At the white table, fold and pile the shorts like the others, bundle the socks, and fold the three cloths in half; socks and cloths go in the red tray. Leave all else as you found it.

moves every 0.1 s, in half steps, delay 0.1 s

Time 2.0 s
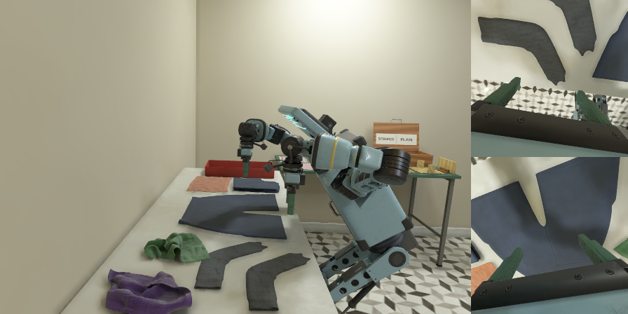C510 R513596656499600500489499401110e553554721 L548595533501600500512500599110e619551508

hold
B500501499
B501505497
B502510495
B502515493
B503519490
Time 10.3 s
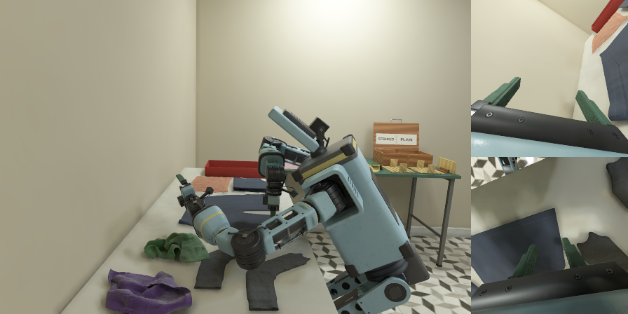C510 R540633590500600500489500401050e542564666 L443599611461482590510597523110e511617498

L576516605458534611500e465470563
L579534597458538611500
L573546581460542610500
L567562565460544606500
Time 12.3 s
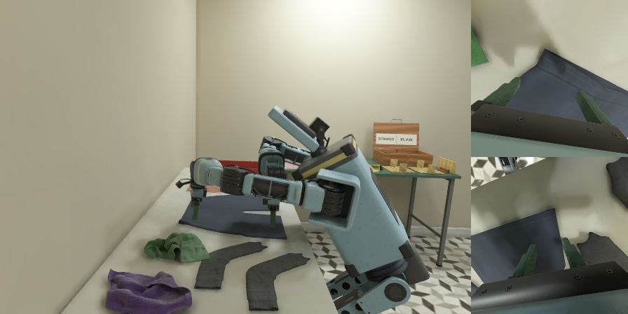C510 R540633590500600500489500401050e542564666 L452635624486598511484486598110e499578552

L478482480480512515500
L483484484485508510500
L488490490490504507500
L495494494495502503500
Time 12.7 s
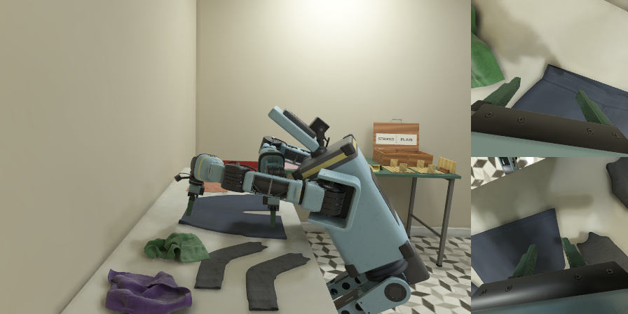C510 R540633590500600500489500401050e542564666 L447631620477597500493498600110e500575554

L499498498
hold
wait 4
L501502502
hold
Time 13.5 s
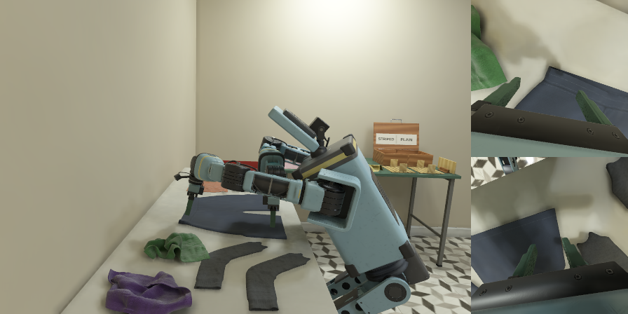C510 R540633590500600500489500401050e542564666 L447630619476597499493500600110e500575555

hold
R499506498 L498508501500502500483
R500512496 L496520500500502500460
R500518496 L496528500499502503464
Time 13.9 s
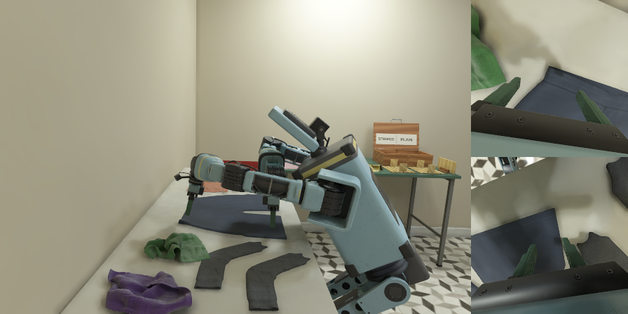C510 R540634590500600500489500401050e541564666 L447631620476597499494500600105e500575555

R500522496 L496530500499504503460
R500526496500498500500 L496532500500504500500
R499528498 L496534500
R500530500 L498534501500502500500
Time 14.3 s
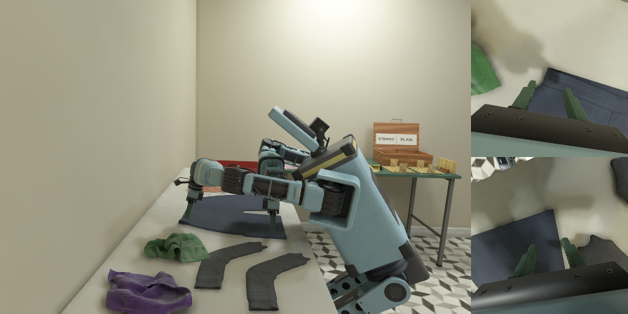C510 R540638589500600500489500401050e541567664 L446638620475597499496500600050e499579555

R500530500 L500528500
R502528499 L502524499
R500524500 L500520500
R500514500 L500512500
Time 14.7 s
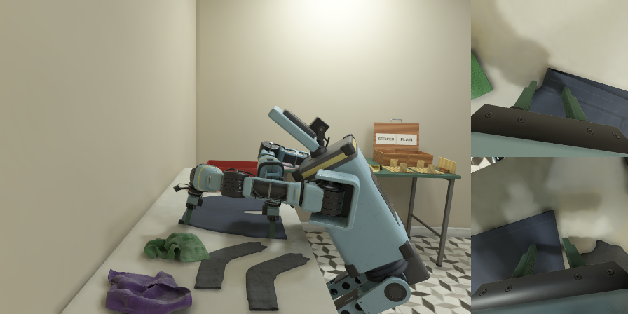C510 R540645589500600500490500401050e540571664 L446644620475597499497500600050e499582555

hold
hold
R500504500 L501506502
R500508500 L501510502
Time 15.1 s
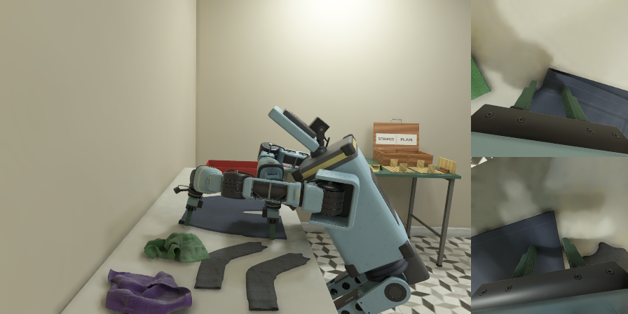C510 R540646589500600500490500401050e539572663 L446646620475597499497500600050e499583555

R500506500500502500500 L501510502
L500510500499500498500
hold
hold
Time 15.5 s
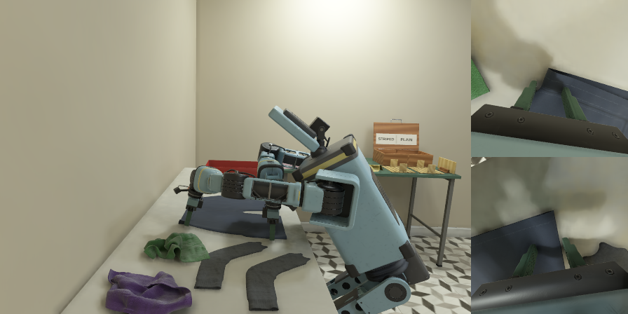C510 R540647589500600500489500401050e539572663 L446646620475597500497499600050e499583555

R502510499e500498500 L501518502
R502516499497498499500 L503524501
R502516499 L502526499496502497500
hold
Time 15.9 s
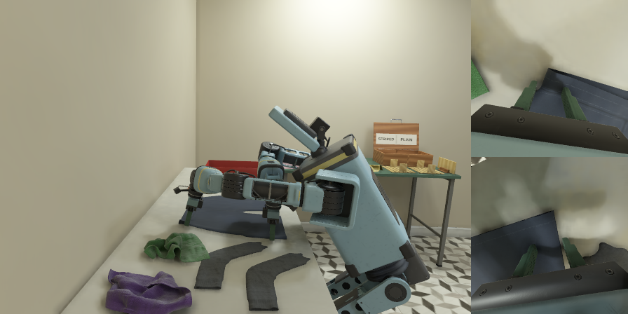C510 R540647589499600501490500401051e539571663 L446646620475597500496499600050e499583555

hold
R502520499503500496500 L502530499501502497500
R502522499507500496492 L503532501505502497493
R501522502 L502532504504502498500
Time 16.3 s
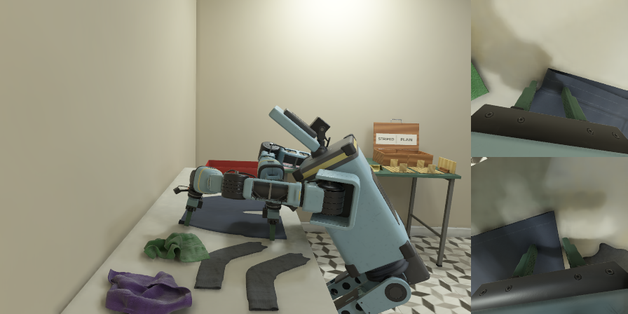C510 R540647589500600503490502401051e539571662 L446646620475597502498497600049e499584554

R502522508501500497487 L503530505499502498487
R504522516 L502530508
R503522514502500499490 L501530511496500497490
R502522517502500499490 L501530511
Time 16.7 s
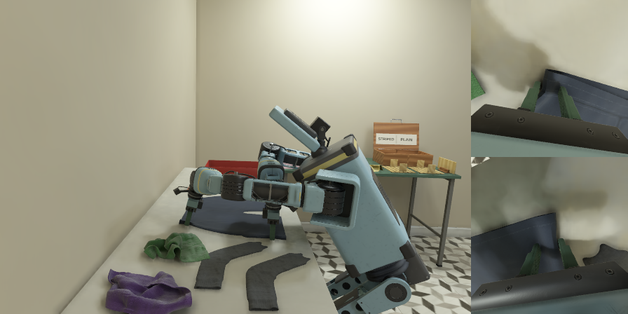C510 R540647589500600504490504401035e539571661 L446646621475597506498494600035e499584553

R502522513501500497490 L501530506496502497490
R502522513500500496495 L502530508496502497500
R501522511499500498494 L502532504494500496495
R501522515 L501532506
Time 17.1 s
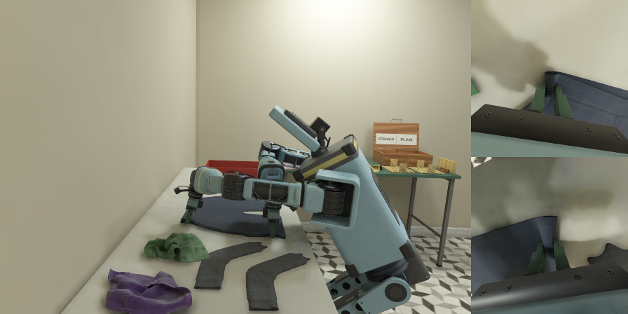C510 R540647591500600504490504401019e540570663 L446646623475597506499493600017e499584555

R503522514499500498493 L501532506496500497494
R502522517500500496493 L501532511496500497494
R502522513 L500532509496500497500
R502522513501500497495 L502532508
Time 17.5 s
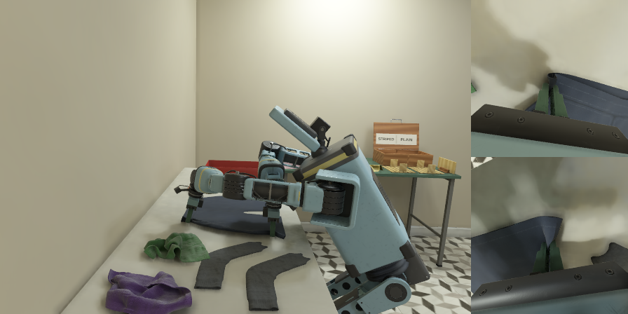C510 R540647593500600504490504401004e540570665 L446646625475597505498495600006e500585558

L501532506
L500532504499502498490
hold
L501532502498500496500
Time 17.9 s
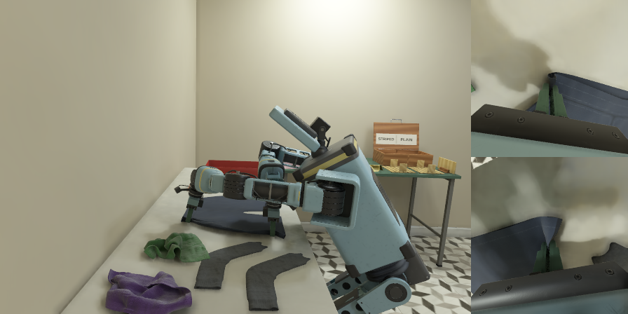C510 R540647593499600503490503401004e540570666 L446646625475597504498495600005e500585559

hold
hold
R499504512 L501516506
R499488516501502497500 L500502509495500496500
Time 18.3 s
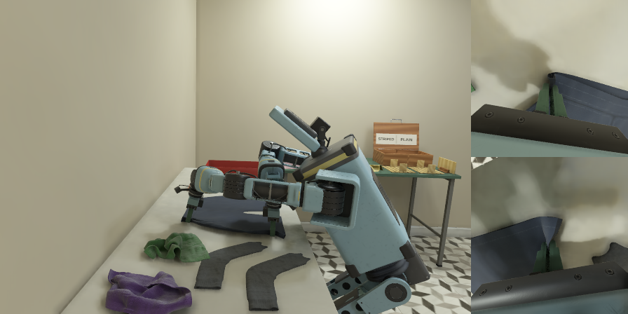C510 R540647594500600503490503401004e540570666 L446646625475597504498495600005e500585559

R498470514497502499500 L498486510
R498456514497500499500 L500470509496498500500
R500452513497500499500 L500462509496498500500
R499450516496500500500 L501462511495498498500
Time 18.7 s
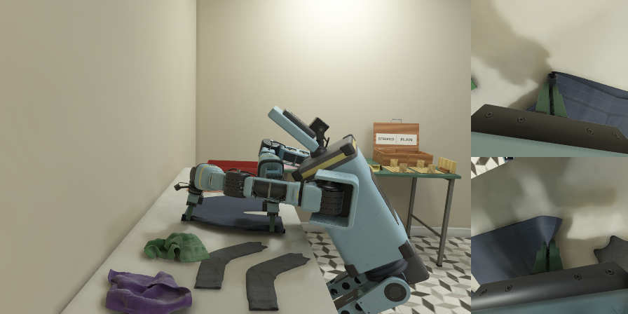C510 R540641597501600503489503401004e541567670 L446643627477597501498498600005e501583563

R498448523496498500500e517470534 L500464513495500498500
R499448528497496499500 L499464516496500500500
R499446532497496499500 L499466516496500502500
R499446537497496499500 L500466518496500500500
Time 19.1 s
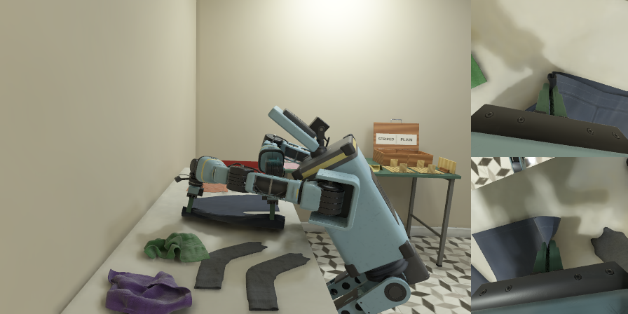C510 R540630602500600500491500400004e545562677 L446635630477597498497502600005e505580570

R499448541497496499500 L501468520496500500500
R500450543496496500500 L501472520496500500500
R500454543496496500500 L499482512
R500462540497496499500e527488540 L501494506498500501500
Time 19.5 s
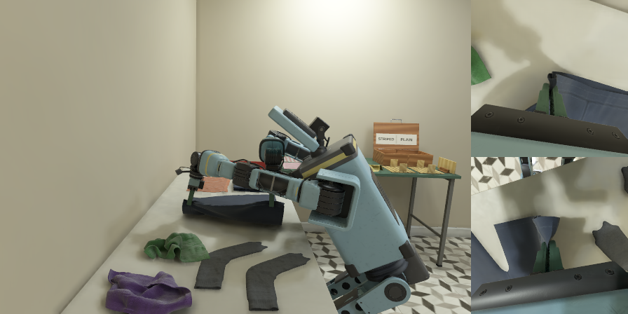C510 R540618610501600497494497400004e551558688 L446627634477597495497504600005e511578581

R500478522e518488522
hold
L499500498
hold
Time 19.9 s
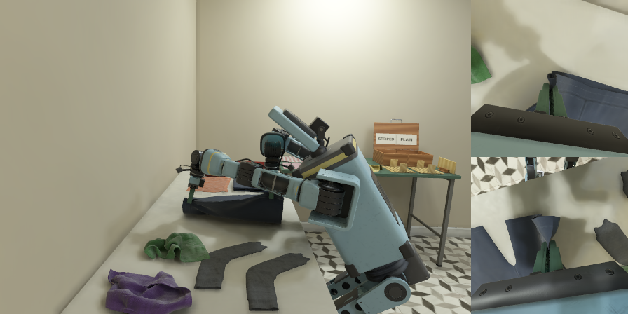C510 R540613616501600496496496400004e555556693 L446627635477597495497505600005e514579584

hold
hold
hold
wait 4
B500498501
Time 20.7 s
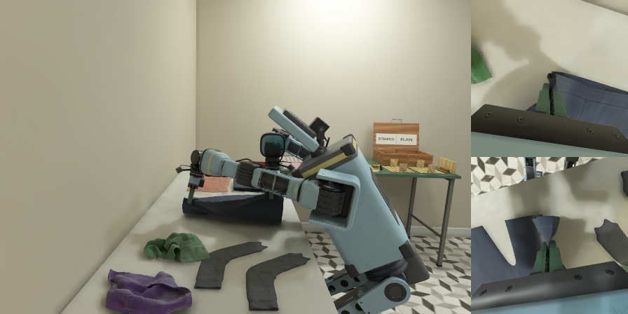C510 R540613616501600496495496400004e554556693 L446627635477597495497505600005e514579584

B500495502
B501492503
B501489504
B501487505
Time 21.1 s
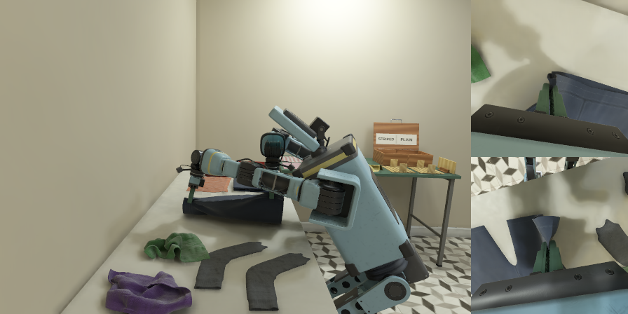C510 R541613617501600496496496400004e554556695 L446626636477597494496505600005e514579585

B502485507
B502482508
B502479508
B503476509
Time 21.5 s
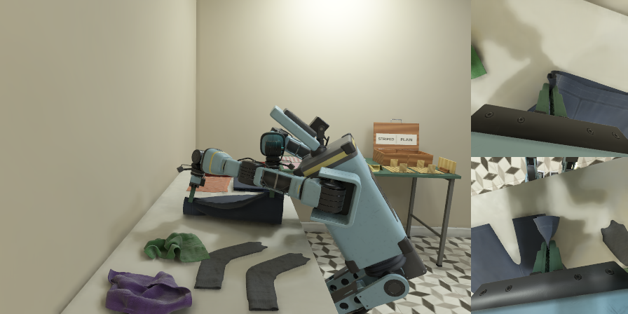C510 R541613623501600496498496400004e554556700 L447627639477597494494505600005e516579590

B503474510
R498500501 B503473512
B503471513
B503469513
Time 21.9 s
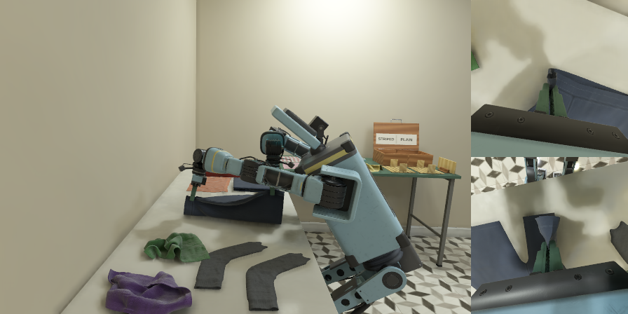C510 R543613632501600496501496400004e553556709 L447627645477597493491505599005e518579598

B504467513
B504465514
B504464514
B504463515
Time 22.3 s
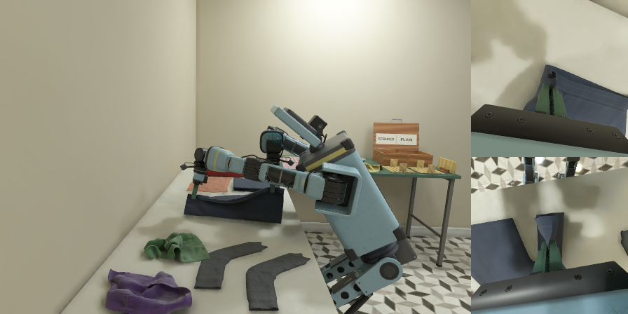C510 R544613643501600496506496400004e551556720 L448627652478597492487505599005e521579607

B504462516
B504461516
B505461516
B505461516
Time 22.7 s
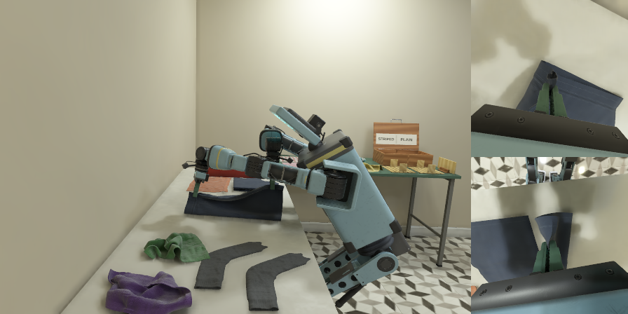C510 R545613656502600496510496401004e548556733 L449627661478597491482505598005e523579619

B504461516
B504461516
B504461516
B504462516
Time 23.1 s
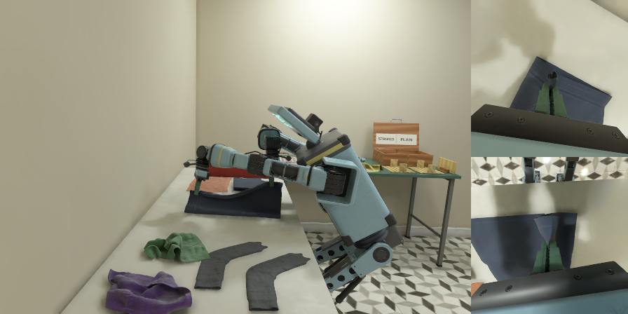C510 R545613669502600496515496401004e545556746 L449626669478597490478505597005e525579631

B504462515
B504463515
B504465515
B504466514
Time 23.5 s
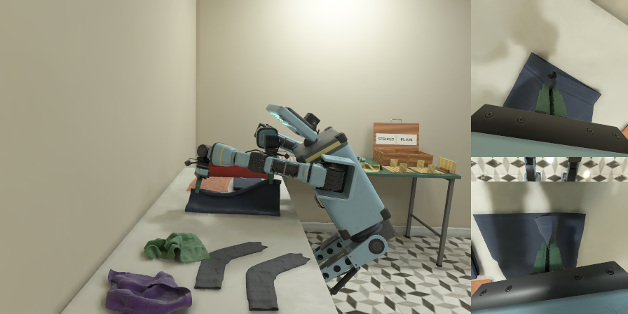C510 R545613682502600496520496402003e541556759 L449627677479597489473505596005e527579643

B504467513
B504469513
B503471512
B503473511
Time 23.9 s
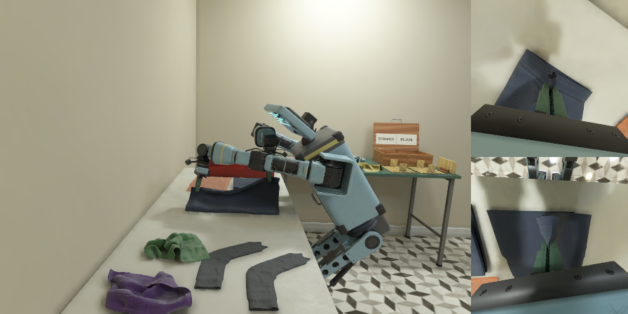C510 R544613693502600496524496403003e537556770 L449627684479597488469505595005e528579654

B503475510
B502477509
B502479508
B502482507
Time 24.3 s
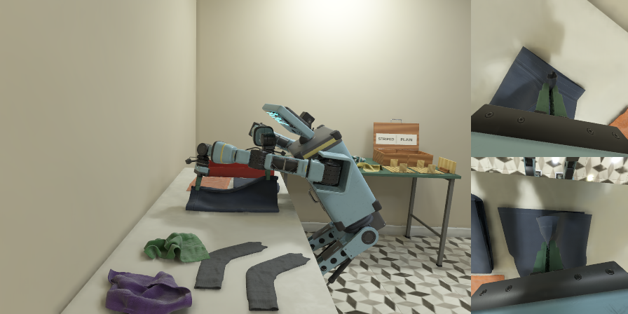C510 R543613701502600496527496404003e533556778 L448627690480597488466505594005e528579662

B502485506
B501488505
B501491504
B501493503
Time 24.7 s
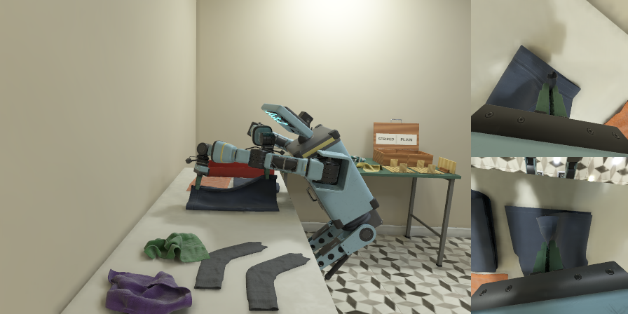C510 R543613706502600496528496404003e531556783 L448627693480597487465505593005e528579667

hold
B500499501
hold
hold
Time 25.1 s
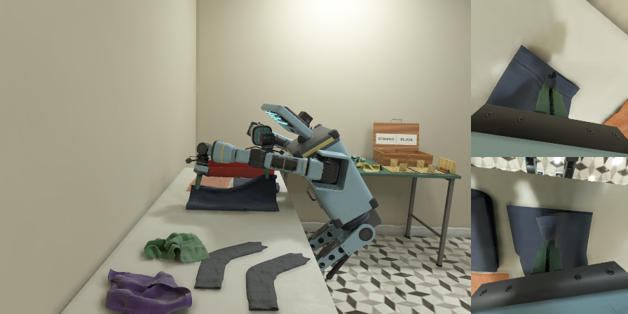C510 R543613706502600496529496404003e530556785 L447627693480597487464505593005e528579668

hold
hold
hold
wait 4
R502506513497502499500 L500504504497504504500
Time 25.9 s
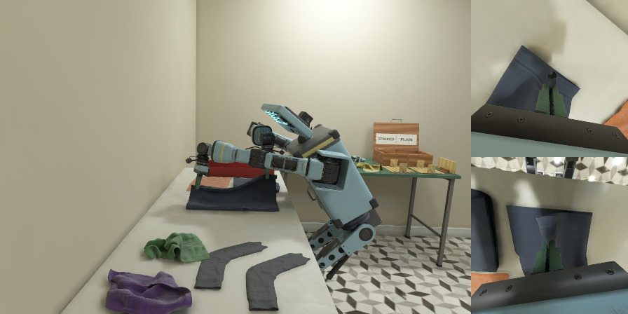C510 R543613706502600496529496404003e530556785 L447627693480597487464505593005e528579668

R502514526493506499500 L501508511496510505500
R501520533490508498500 L500510513494514505500
R503524537490508498500 L501512515492514506500
R503528537490510498500 L503514514493516508500
